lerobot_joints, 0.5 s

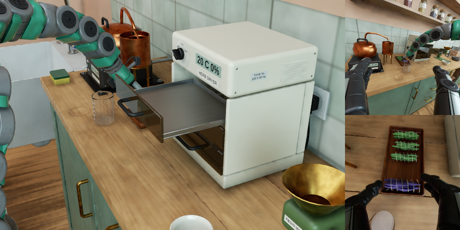R joints 12 7 -29 20 39 16 115, 708 -132 72, 45 -25 -86, -39 -92 6, 85, tips 0 -52 146, 12 45 147, -12 55 146. L joints 42 5 28 28 28 25 -21, 488 321 271, 55 -83 -7, -83 -55 10, 126, tips 0 75 145, 12 -74 147, -12 -74 147. Camera -279 -948 650, 74 51 -44, 57 -82 -1
{"right_j1.pos": 12.2, "right_j2.pos": 6.7, "right_j3.pos": -28.9, "right_j4.pos": 20.4, "right_j5.pos": 38.9, "right_j6.pos": 15.5, "right_j7.pos": 115.2, "right_grip.pos": 67, "right_thumb_x.pos": 0.0, "right_thumb_y.pos": -51.8, "right_thumb_z.pos": 145.7, "right_index_x.pos": 11.5, "right_index_y.pos": 45.4, "right_index_z.pos": 146.9, "right_middle_x.pos": -11.5, "right_middle_y.pos": 55.0, "right_middle_z.pos": 146.3, "left_j1.pos": 42.1, "left_j2.pos": 4.9, "left_j3.pos": 28.2, "left_j4.pos": 28.4, "left_j5.pos": 28.2, "left_j6.pos": 25.4, "left_j7.pos": -20.8, "left_grip.pos": 100, "left_thumb_x.pos": 0.0, "left_thumb_y.pos": 75.2, "left_thumb_z.pos": 145.4, "left_index_x.pos": 11.5, "left_index_y.pos": -74.1, "left_index_z.pos": 146.5, "left_middle_x.pos": -11.5, "left_middle_y.pos": -74.1, "left_middle_z.pos": 146.5}

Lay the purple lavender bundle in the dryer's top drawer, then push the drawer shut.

{"right_j1.pos": 12.6, "right_j2.pos": 6.4, "right_j3.pos": -28.7, "right_j4.pos": 20.2, "right_j5.pos": 38.6, "right_j6.pos": 16.1, "right_j7.pos": 115.2, "right_grip.pos": 55, "right_thumb_x.pos": 0.0, "right_thumb_y.pos": -43.8, "right_thumb_z.pos": 145.8, "right_index_x.pos": 11.5, "right_index_y.pos": 44.4, "right_index_z.pos": 147.2, "right_middle_x.pos": -11.5, "right_middle_y.pos": 42.6, "right_middle_z.pos": 146.6, "left_j1.pos": 42.1, "left_j2.pos": 4.9, "left_j3.pos": 28.2, "left_j4.pos": 28.4, "left_j5.pos": 28.2, "left_j6.pos": 25.4, "left_j7.pos": -20.8, "left_grip.pos": 100, "left_thumb_x.pos": 0.0, "left_thumb_y.pos": 75.2, "left_thumb_z.pos": 145.4, "left_index_x.pos": 11.5, "left_index_y.pos": -74.1, "left_index_z.pos": 146.5, "left_middle_x.pos": -11.5, "left_middle_y.pos": -74.1, "left_middle_z.pos": 146.5}
